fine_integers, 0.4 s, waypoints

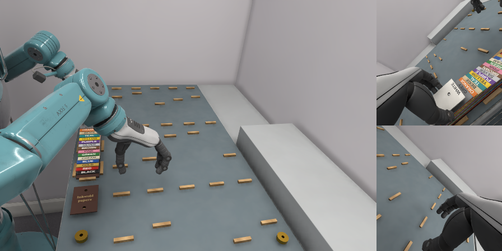R 461 -162 104, 0 0 -100, 100 0 0, 65, tips 16 7 124, 22 87 126, 4 87 125. L 334 137 83, 0 -1 -100, -100 0 0, 52, tips 16 -14 125, 22 -81 126, 3 -82 125. Base. Camera 413 -629 512, 26 81 -52, 97 -24 10
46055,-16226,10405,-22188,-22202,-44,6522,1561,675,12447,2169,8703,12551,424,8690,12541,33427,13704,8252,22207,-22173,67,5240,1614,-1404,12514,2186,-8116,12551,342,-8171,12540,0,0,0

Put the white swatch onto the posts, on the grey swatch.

46054,-16221,10400,-22186,-22202,-44,6530,1593,661,12443,2165,8708,12548,429,8713,12516,33418,13752,7933,22212,-22173,74,3768,1622,-2081,12473,2178,-7810,12525,344,-7923,12509,1,-1,0
